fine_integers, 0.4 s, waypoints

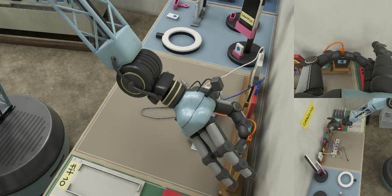R 1098 -172 175, 91 -6 -41, -6 -100 1, 4, tips 0 -16 160, 30 94 176, 0 12 162, -30 94 177. Camera 1022 -598 721, -23 64 -73, 94 33 -1
109846,-17150,17517,25970,-756,16864,445,0,-1588,15983,3034,9446,17635,0,1186,16161,-3034,9432,17660

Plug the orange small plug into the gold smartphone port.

109766,-17186,17293,25999,-776,16897,0,0,-290,15182,3034,9182,17773,0,-716,14963,-3034,9226,17680
